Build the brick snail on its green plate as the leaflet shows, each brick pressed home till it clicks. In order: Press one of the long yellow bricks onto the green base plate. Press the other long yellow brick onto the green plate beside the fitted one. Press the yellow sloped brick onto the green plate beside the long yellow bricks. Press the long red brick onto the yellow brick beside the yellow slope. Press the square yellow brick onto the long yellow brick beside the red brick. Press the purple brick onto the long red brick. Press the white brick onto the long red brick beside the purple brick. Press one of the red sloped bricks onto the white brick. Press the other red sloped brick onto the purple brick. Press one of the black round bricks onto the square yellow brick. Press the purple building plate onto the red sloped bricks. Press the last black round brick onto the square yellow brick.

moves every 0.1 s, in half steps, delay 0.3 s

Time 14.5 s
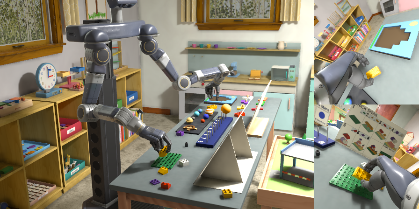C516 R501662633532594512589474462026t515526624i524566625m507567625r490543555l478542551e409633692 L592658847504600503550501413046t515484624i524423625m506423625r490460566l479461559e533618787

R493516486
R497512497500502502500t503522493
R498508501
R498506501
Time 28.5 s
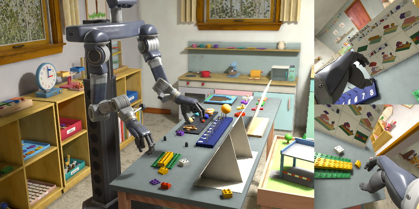C516 R485656619508600495567491426046t515517624i524577625m506578626r490540566l478539559e425635701 L543637668533593483414538535046t515484624i524423626m506423625r490459566l479461560e510627760

R530518478
R518514486
R507510496
hold
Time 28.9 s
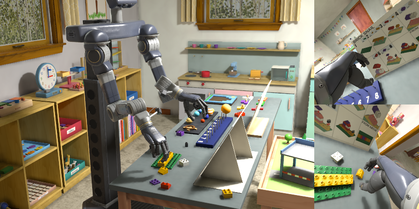C516 R497660612502600501567499425046t515517624i524577625m506578626r490540566l478539559e447632696 L546634670535592482415540534046t515484624i524423626m506423625r490459566l479461560e510628762

R500500502
hold
hold
hold
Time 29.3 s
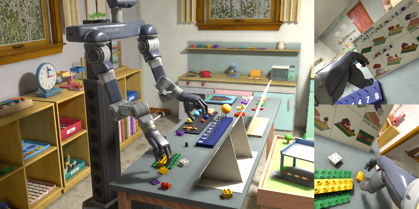C516 R501664610502600501567500426046t515517624i524577625m506578626r490540566l478539559e449631695 L546634670536592482415540534046t515484624i524423626m506423625r490459566l479461560e510628762

R500500500502502499500t500503500i500499500m500498499
R502506499503502497500t500508499i499497500m500495499r500500498l501500499
R504518499503502497500t500503500i499499500m500498499r499500500l501500500
R502528499t500498500m500500501
R500530500m500501501r500500501l500500501
